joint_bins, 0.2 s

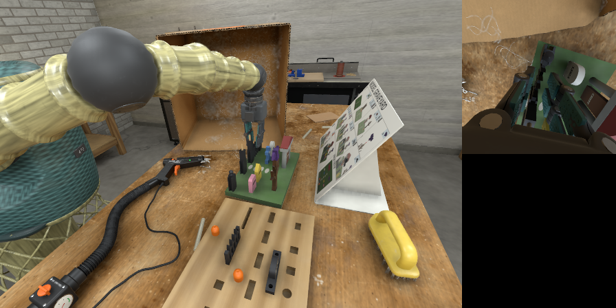R joints 111 16 66 85 -67 -75 0, 804 64 91, 0 1 -100, 88 -47 -1, 24. Torso joints 588. Base. Camera 706 -678 479, 0 86 -51, 100 -5 -8

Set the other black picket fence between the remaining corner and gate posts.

133 129 133 126 132 120 126 55 128 128 128 128
